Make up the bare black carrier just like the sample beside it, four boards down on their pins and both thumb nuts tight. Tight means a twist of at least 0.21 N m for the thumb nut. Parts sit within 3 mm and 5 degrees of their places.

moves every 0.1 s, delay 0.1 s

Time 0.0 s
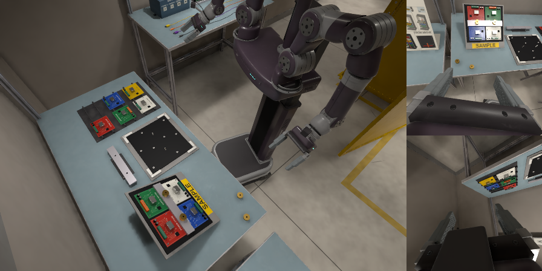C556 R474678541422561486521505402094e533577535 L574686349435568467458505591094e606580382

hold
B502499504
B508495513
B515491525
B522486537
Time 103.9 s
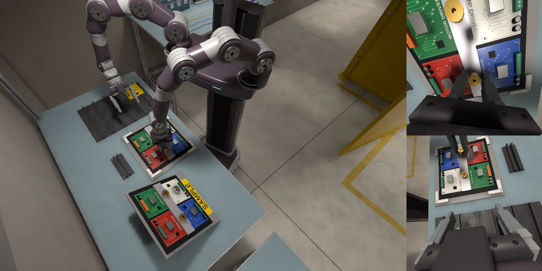C556 R405720443539578451423499437094e401609473 L454740391501600499594500535035e484621403

L501500500499441500500
L502500501499442501500
L502499501499442501500
L501498500500446501480
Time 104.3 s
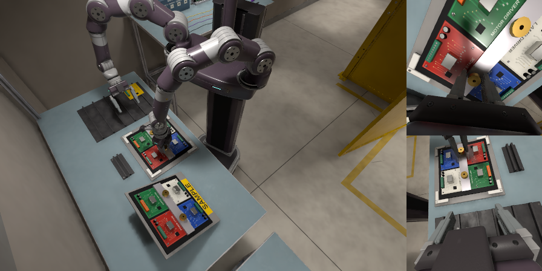C556 R405720443539578451423499437094e401609473 L454741392501600499520500598035e484621403

L501499500500466500500
L501499500500489500500
hold
hold
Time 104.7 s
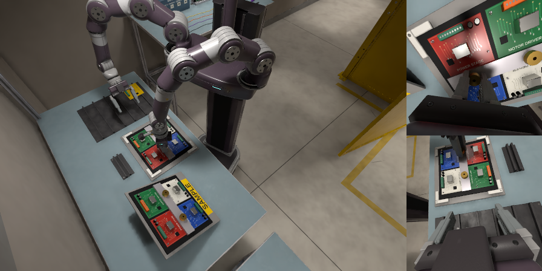C556 R405720443539578451422499437094e401609473 L454741391500600500489500599025e484621403

hold
L501499500500525500500
L501499500500550500500
L501499500500557500500
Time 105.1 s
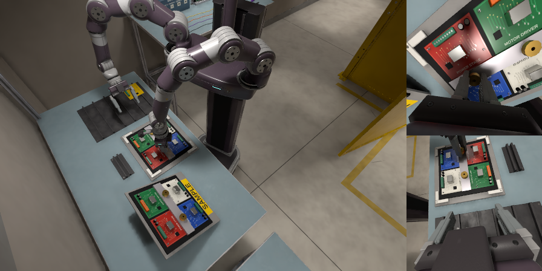C556 R405720443539578451423499437094e401609473 L454741392501600500516500599025e484621403

L501499500500558500500
L501499500500558500500
L501499500500558500500
L501499500500558499500
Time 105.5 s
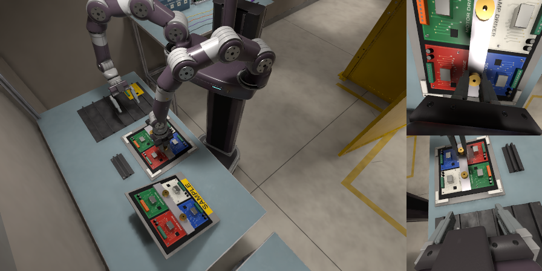C556 R405720443539578451423499437094e401609473 L454741392500600499587500549025e484621403

L501499500500558499500
L501499500501558499500
L501499500501558499500
L501499500500559499500
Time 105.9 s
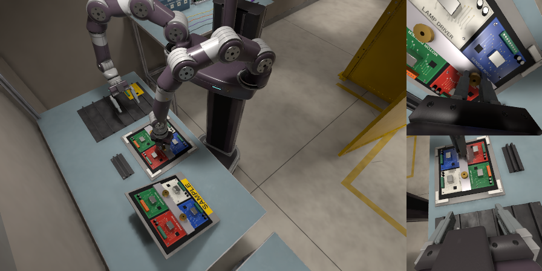C556 R405720443539578451423499437094e401609473 L454741392500600500593500463025e484621403

L501499500500559500500
L501499500500559499500
L501499500500559499500
L501499500500558500500
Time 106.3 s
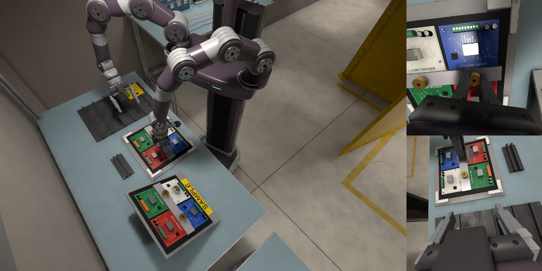C556 R405720443539578451423499437094e401609473 L454741392500600500528500404025e484621403

L501499500500558500500
L501499500500558500500
L501499500500558500500
L501499500500559500500
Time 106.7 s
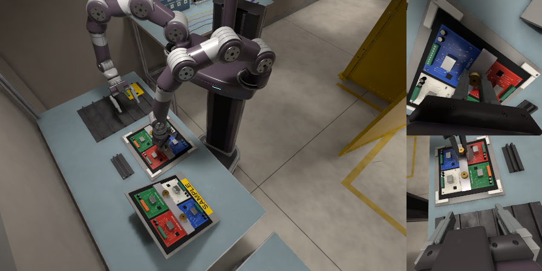C556 R405720443539578451422499437094e401609473 L454741391500600500443500418025e484621403

L501499500500559500500
L501499500500558499500
L501499500500558499500
L501499500500558500500
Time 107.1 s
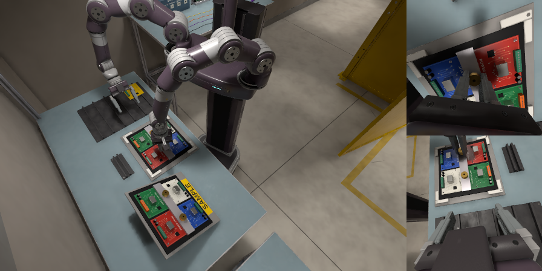C556 R405720443539578451422499437094e401609473 L454741391500600499400500505025e484621403

L501499500501558500500
L501499500501558499500
L501499500500554499510
L501499500500533500500
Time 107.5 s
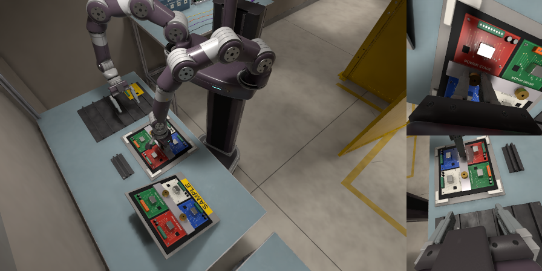C556 R405720443539578451422499437094e401609473 L454741391501600500432500573025e484621403

L501499500500512500500
hold
L502499501500495500500
L502499501500475500500
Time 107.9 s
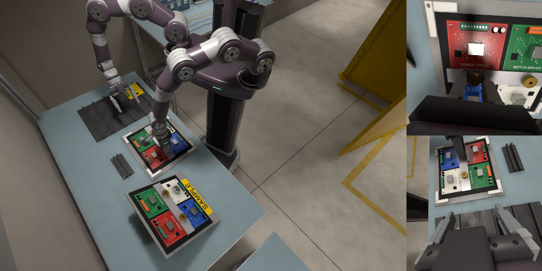C556 R405720443539578451422499437094e401609473 L454741391501600500447500585035e484621403

L501499500499453500500
L501500500499443500500
L501500501500442501500
L501499500500442501500
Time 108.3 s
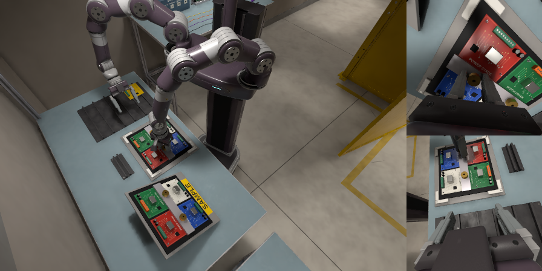C556 R405720443539578451422499437094e401609473 L454741392501600500405501530035e484621403

L502499500500442500500
L502499501500441500500
L502499501499441500500
L501499500500442500500
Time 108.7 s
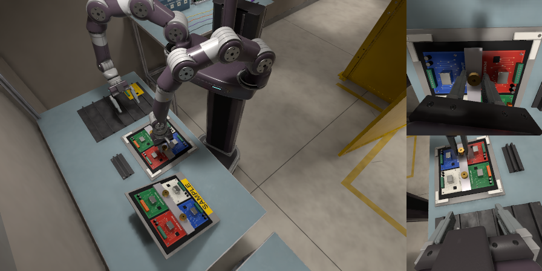C556 R405720443539578451423499437094e401609473 L454741391500600500417500444035e484621403

L501499500500442500500
L501499500500442500500
L501499501500442500500
L502499501500441500500
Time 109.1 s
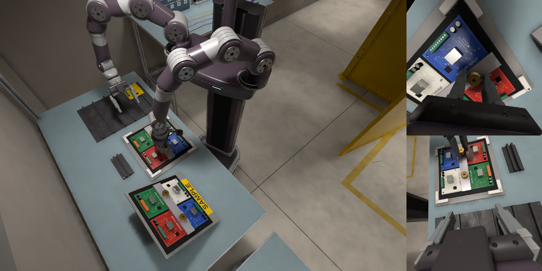C556 R405720443539578451423499437094e401609473 L454741391501600500503500400035e484621403

L502500500500442500500
L501500500499442501500
L501499500499442501500
L501499501500442500500
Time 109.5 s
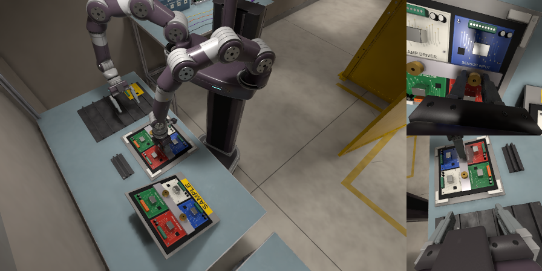C556 R405720443539578451422499437094e401609473 L454741391500600499573499431035e484622403

L501499501500442500500
L501499500500441501500
L502499500500441501500
L502499500500442500500
